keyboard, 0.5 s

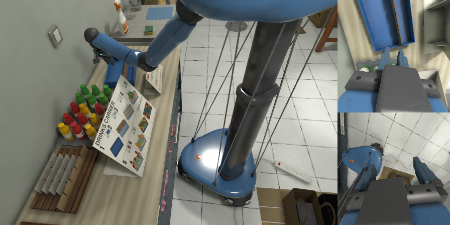R 582 833 1309, 0 100 0, 89 0 45, 94. L -398 764 1057, 12 95 28, 93 0 -37, 21. Base. Camera 1761, -5 76 65, 100 7 0

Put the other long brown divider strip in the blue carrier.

B -72 46 6.0
